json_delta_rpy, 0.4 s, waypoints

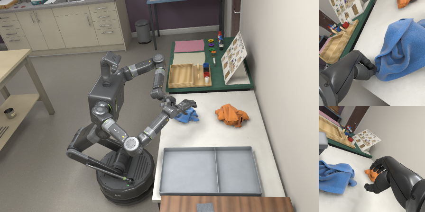R 609 -32 152, 29 41 -87, 49 71 50, 50, tips 15 14 125, 21 79 125, 4 79 126, -12 80 121, -28 82 109. L 458 139 17, 0 0 -100, -67 -74 0, 0, tips 15 -42 124, 21 -48 125, 4 -54 127, -12 -47 122, -27 -49 109. Base. Camera 801 -1432 1305, -21 76 -61, 98 17 -13

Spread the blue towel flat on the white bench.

{"right": {"position": {"x": 0.0, "y": 0.3, "z": 0.0}, "thumb": {"thumb_x": 0.2, "thumb_y": -0.3, "thumb_z": 0.2}, "index": {"index_x": 0.0, "index_y": 0.1, "index_z": 0.0}, "middle": {"middle_x": 0.0, "middle_y": 0.1, "middle_z": 0.0}, "ring": {"ring_x": 0.1, "ring_y": -0.5, "ring_z": 0.4}, "little": {"little_x": 0.1, "little_y": 0.1, "little_z": 0.0}}, "left": {"position": {"x": 0.4, "y": 0.6, "z": 2.0}, "rotation": {"roll": 0.1, "pitch": 0.1, "yaw": 0.0}, "thumb": {"thumb_x": 4.2, "thumb_y": -35.2, "thumb_z": -18.9}, "index": {"index_x": -2.1, "index_y": 18.2, "index_z": -9.0}, "middle": {"middle_x": 1.2, "middle_y": 13.3, "middle_z": -6.3}, "ring": {"ring_x": 0.0, "ring_y": 0.1, "ring_z": 0.0}, "little": {"little_x": 0.1, "little_y": 0.0, "little_z": 0.0}}, "base": {"forward": -0.1, "left": -0.1, "turn_left": 0.0}}
